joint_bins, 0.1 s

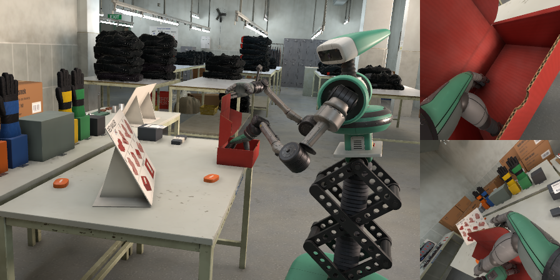R joints 47 17 -7 96 83 -71 43, 566 -49 1103, -24 95 -18, 97 24 0, 96, tips 15 -12 123, 21 105 125, 3 106 126, -13 107 121, -28 104 102. L joints 37 30 -45 112 17 -79 33, 510 81 795, 4 7 -100, -96 27 -2, 96, tips 16 12 122, 21 -106 124, 4 -106 125, -12 -107 122, -28 -104 102. Torso joints 216. Base. Camera -86 1941 1305, 36 -91 -21, -92 -38 5

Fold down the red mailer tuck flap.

119 131 130 141 128 128 133 255 128 128 128 128 128 128 128 128 128 128 128 128 128 128 128 128 128 128 128 128 128 128 255 128 128 128 128 128 128 128 128 128 128 128 128 128 128 128 128 128 128 128
